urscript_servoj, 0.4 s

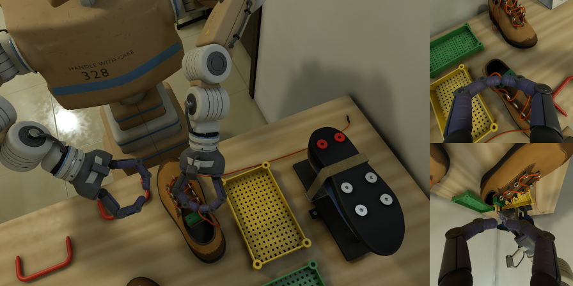R joints 121 24 -86 85 -59 11 18, 543 -38 197, 41 59 -69, -82 57 0, 13, tips 0 -15 130, 0 15 131. L joints 134 10 -124 81 -34 11 -132, 603 43 144, 56 -39 -73, -58 -81 0, 0, tips 0 8 131, 0 -8 132. Torso joints 300. Base. Camera 802 29 794, -45 15 -88, 42 91 -5
servoj([2.1033, 0.4153, -1.5048, 1.4843, -1.0246, 0.1971, 0.3121]) # right
rq_move(230) # right
set_thumb([0.000, -0.015, 0.130]) # right
set_index([0.000, 0.015, 0.131]) # right
servoj([2.3306, 0.1696, -2.1637, 1.4074, -0.5878, 0.1969, -2.3014]) # left
rq_move(255) # left
set_thumb([0.000, 0.008, 0.131]) # left
set_index([0.000, -0.008, 0.132]) # left
set_torso([0.300])
set_base([0.000, 0.000, 0.0000])

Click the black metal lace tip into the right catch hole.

servoj([2.1039, 0.4150, -1.5047, 1.4830, -1.0244, 0.1978, 0.3117]) # right
rq_move(229) # right
set_thumb([0.000, -0.014, 0.130]) # right
servoj([2.3202, 0.1711, -2.1669, 1.4155, -0.5838, 0.1844, -2.3012]) # left
set_thumb([0.000, -0.009, 0.117]) # left
set_index([0.000, 0.019, 0.110]) # left
set_base([0.000, 0.000, 0.0001])
